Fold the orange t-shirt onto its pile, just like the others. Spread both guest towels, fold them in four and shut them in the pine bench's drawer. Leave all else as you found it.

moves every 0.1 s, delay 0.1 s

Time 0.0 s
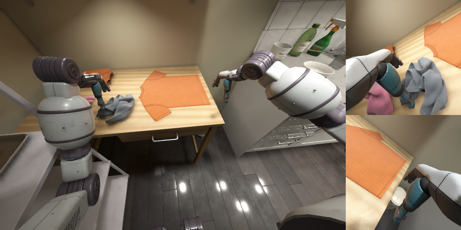C552 R573613383500600501480499598119t521486652i530630654m506630655e655584274 L412606361501600500521500402119t521514652i530370654m506370654e414634259 E488551

hold
E510498
E535495
E570490
E602485
E622482
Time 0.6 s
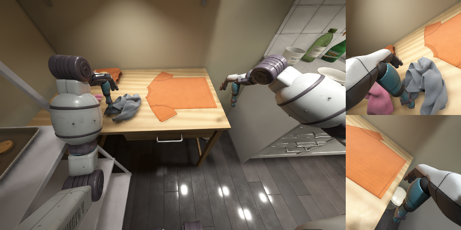C551 R588613374500600501490499600119t521486652i530630654m506630655e659584258 L426606369501600500510500401119t521514652i530370654m506370654e418634267 E494550

E623481
E606484
E572489
hold
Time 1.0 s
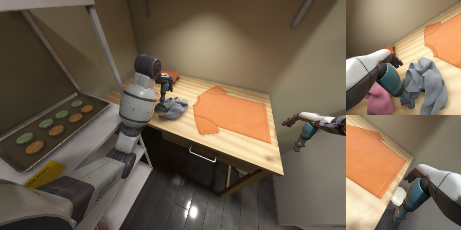C547 R647615317501600501538499593119t521486652i530630654m506630655e655586181 L501608388501600500463500407119t521514652i530370654m506370654e446636302 E522546

hold
hold
hold
hold
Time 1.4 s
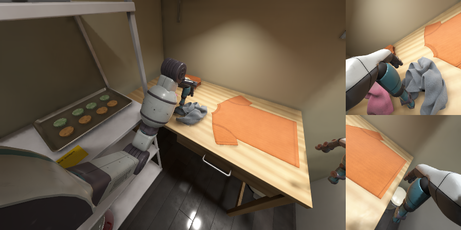C546 R657615296501600501550499587119t521486652i530630654m506630655e648586160 L523608387501600500451500413119t521514652i530370654m506370654e456636309 E530545

hold
E499500
E489501
E467502
E437504
E404505
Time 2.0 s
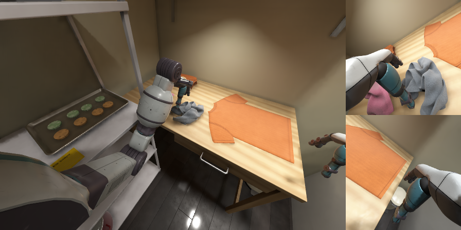C546 R655615302501600501547499588119t521486652i530630654m506630655e650586166 L517608387501600500454500411119t521514652i530370654m506370654e453636307 E528545

E374507
E351509
E337510
E333510
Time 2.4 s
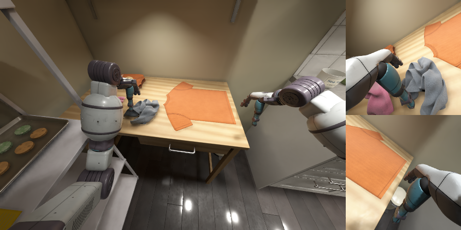C547 R608614360500600501504499600119t521486652i530630654m506630655e662586235 L446607378501600500497500400119t521514652i530370654m506370654e424636278 E502547

E338509
E353509
E377507
E408506
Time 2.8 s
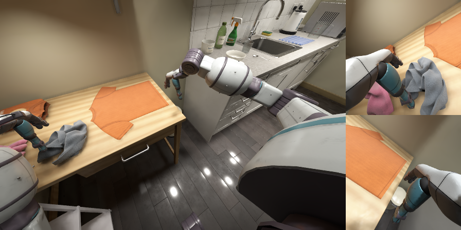C550 R491613397500600501436499576119t521486652i530630654m506630655e615585341 L360606301501600500565500424119t521514652i530370654m506370654e410635212 E460549

E443503
hold
hold
hold
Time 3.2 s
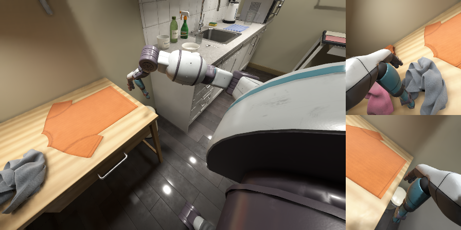C551 R449613389500600501418499558119t521486652i530630654m506630655e583584366 L346606263501600501582500443119t521514652i530370654m506370654e417635190 E445550

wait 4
R500500499 L500500499
R499500498 L500500498 B501499500
R499500497 L500500497 B501498499
R499500496 L499500496 B502497499
